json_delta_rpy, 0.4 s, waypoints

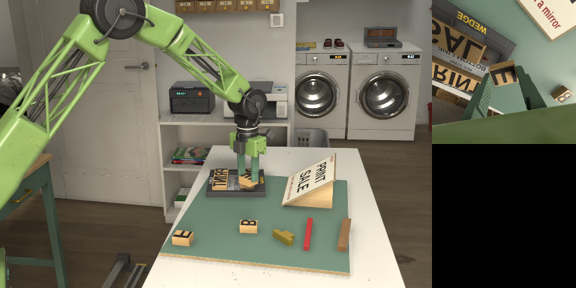R 887 110 72, 1 0 -100, 30 -96 0, 45. Base. Camera 284 -1084 651, 37 87 -33, 92 -40 -3

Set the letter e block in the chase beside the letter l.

{"arm": {"position": {"x": 9.3, "y": 25.6, "z": -6.5}, "rotation": {"roll": 0.0, "pitch": 0.0, "yaw": 36.6}, "grip": 0.39}}
